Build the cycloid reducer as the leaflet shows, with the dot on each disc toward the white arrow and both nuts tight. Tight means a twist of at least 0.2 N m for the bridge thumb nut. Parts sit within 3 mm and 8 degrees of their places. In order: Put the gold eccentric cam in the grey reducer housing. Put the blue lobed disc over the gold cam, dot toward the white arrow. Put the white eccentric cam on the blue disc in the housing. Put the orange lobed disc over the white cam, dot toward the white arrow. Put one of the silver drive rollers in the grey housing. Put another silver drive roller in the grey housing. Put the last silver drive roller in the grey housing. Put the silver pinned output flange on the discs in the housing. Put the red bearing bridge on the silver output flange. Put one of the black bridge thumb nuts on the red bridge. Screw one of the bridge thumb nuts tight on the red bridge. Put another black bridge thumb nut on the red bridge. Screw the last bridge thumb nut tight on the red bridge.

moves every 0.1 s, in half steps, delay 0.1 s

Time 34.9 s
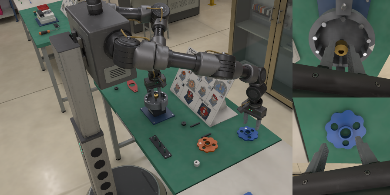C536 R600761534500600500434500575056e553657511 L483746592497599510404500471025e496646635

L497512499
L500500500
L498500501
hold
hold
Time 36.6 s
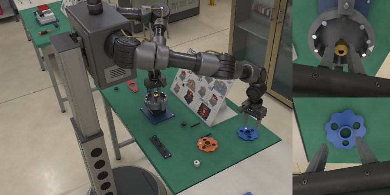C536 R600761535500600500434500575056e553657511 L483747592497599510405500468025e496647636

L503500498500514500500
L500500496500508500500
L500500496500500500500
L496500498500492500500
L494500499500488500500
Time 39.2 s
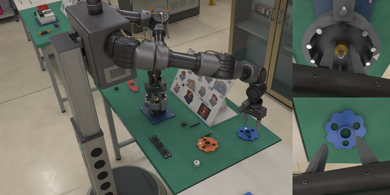C536 R600761534500600500434500575056e553657511 L483754592497599510404500471025e495654636

R489540509
R487554510
R490552506
R495540503
R500524500
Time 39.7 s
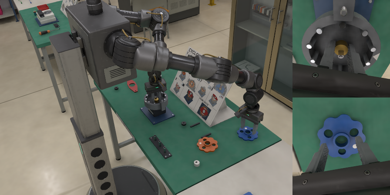C536 R598770536500600500434500575056e550665517 L483754592497599510404500471025e495654636

R500510500500500500460 L499500498500500500515
R500500500500500500460 L500500500500500500511
R498498501500500500460
R500500500500500500460
R500500500500500500490
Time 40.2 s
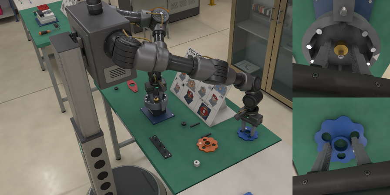C536 R597773536500600500434500575036e549668519 L483754592497599510404500471040e495654636

R500500500499500498490
R500500500499500498490
R500500500500500500500
hold
hold
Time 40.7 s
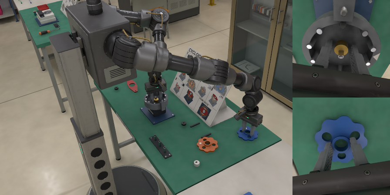C536 R597773536500600500434500575035e549668519 L483754592497599510404500471036e495654636

hold
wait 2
R500482500 L499480498
R496460500500498500500 L498458501499496498500
R478428502500486500500 L501428509499480498500
R452410506500470500500 L501414525500458500540e506428543
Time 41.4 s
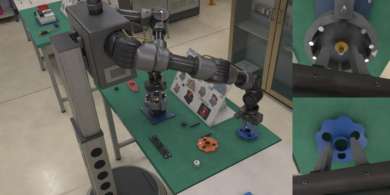C536 R597770536500600500434500575035e551664516 L483750592497599510404500470036e495651636

R421402514500454500500e517426395 L509426563500436500540e493416573
R396410518501446502500e506440411 L516458601497420499540e478438613
R384420523501440502500 L522492625497408499540
R380426530499436503500 L524516633496402498532
R375438541499430503500 L524532636498394497500e423532645
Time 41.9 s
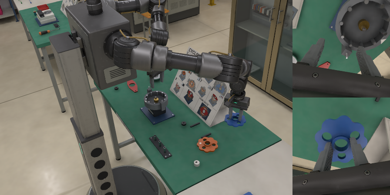C536 R574746540501600500408501540035e554645491 L487736613493600505443500418080e489637666

R376448551499428503500 L524536636501392497500e415538631
R378464565498426501500 L523534632501390497500e414532611
R382478579498426501500 L525532631501388497500e414522596
R391490594499426503500 L524532629502388496500e418520580
R399496603499426503500 L525534631502388496500e424524564
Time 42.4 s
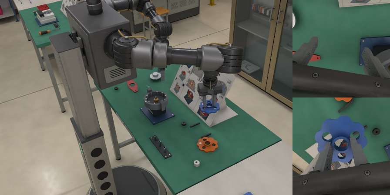C536 R547736553501600500401501484035e556641500 L493744643494600498526500403090e471643690

R413498613500428500500 L527534630502390496500e433520551
R423500622500430500500 L527534634502388496500
R439500628500434500500e469498642 L525532635505390497500
R450498631500438500500e458492637 L524532633504392500500
R462498628500444500500e453490624 L524534633504396500500
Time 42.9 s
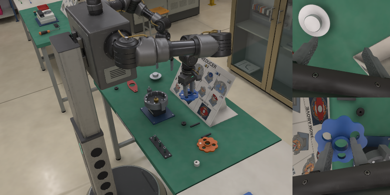C536 R526736582500600500430500429035e553642535 L499753677499600497595500469090e455649702

R471500620501452502500 L526534632504402500500
R481498594503464501500 L526532628504412500500
R487498562502478499500 L525528612503426501500
R495498529502490499500 L518520585503446501500
L514512553503468501500
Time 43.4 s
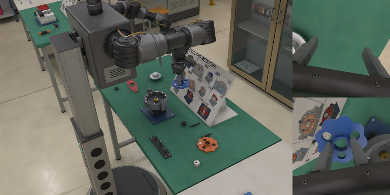C536 R519736609500600499461499408035e541641559 L505761710500600499587501549090e455658699

L509506525503484501500
L506502506502496499500
hold
hold
hold
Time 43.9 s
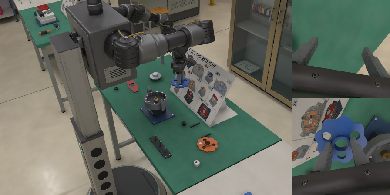C536 R519736610500600500462500407035e541641560 L507763718500600500578500562090e460661694

B496500500
L502498499 B485500500
B471500500
B457500501
B447500501
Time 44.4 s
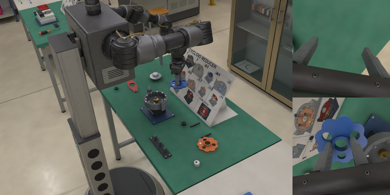C536 R515737608499600500462499408035e535641557 L503764715499600499579501562090e455661691

B443500501
B444500501
B452500500
B461500500
B476500500
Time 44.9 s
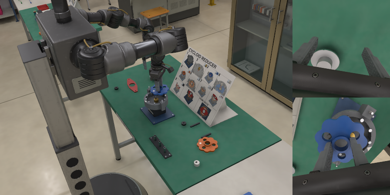C536 R487735594501600500462501407035e510641545 L475762702501600500578499562090e429661679

hold
hold
hold
hold
hold
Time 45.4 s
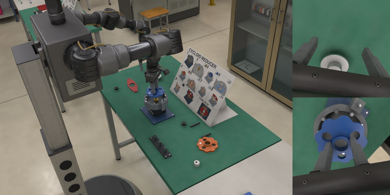C536 R483736592500600500462500407035e505641542 L470763700500600500578500562090e424661676

hold
hold
hold
hold
R500514500 L502504499495500496500
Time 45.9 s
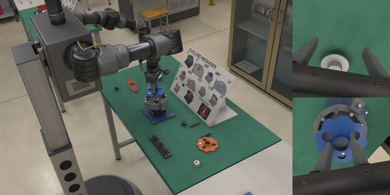C536 R483736592500600500462500407035e505641542 L470763700500600500578500562090e424661676

R497528499 L502506496486500490500
R497536499 L501510494477500482500
R498532501 L503514493468500475500
R501520502 L506518491462500469500
L508516490457500465500
